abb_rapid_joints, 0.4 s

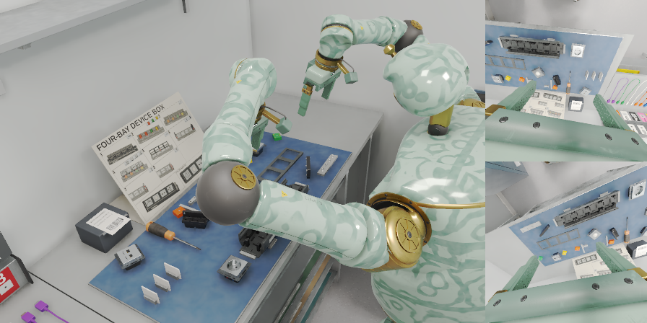R joints 129 35 -83 110 -118 124 -145, 447 -128 374, 28 -1 -96, 2 100 0, 110. L joints 148 47 -106 113 148 -108 98, 444 200 383, 28 -1 -96, 1 100 -1, 110. Torso joints 281. Base. Camera -94 778 904, 56 -61 -56, -77 -63 -8
T_ROB_R: MoveAbsJ [129.1,34.6,-83.3,109.8,-118.2,124.2,-145.4], vmax, fine, tool0;
T_ROB_R: g_MoveTo 110.0;
T_ROB_L: MoveAbsJ [148.5,46.6,-105.6,113.1,148.3,-108.0,97.7], vmax, fine, tool0;
T_ROB_L: g_MoveTo 110.0;
Set_torso [281.0];
Set_base [0.0,0.0,0.0];

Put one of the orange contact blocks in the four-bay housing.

T_ROB_R: MoveAbsJ [129.2,34.6,-83.2,109.8,-118.1,124.2,-145.3], vmax, fine, tool0;
T_ROB_L: MoveAbsJ [148.6,46.7,-105.6,113.2,148.4,-108.1,97.7], vmax, fine, tool0;
Set_base [42.5,-68.5,4.9];
